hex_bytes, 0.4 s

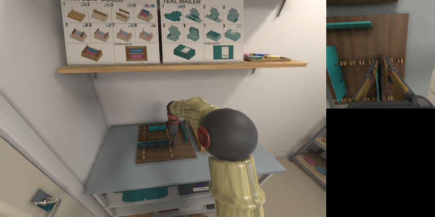R 61 636 537, -1 100 -1, 11 -1 -99, 19. Base. Camera 706, 0 56 83, 100 0 0

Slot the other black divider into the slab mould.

80580A87A7F7803801FFD800800800
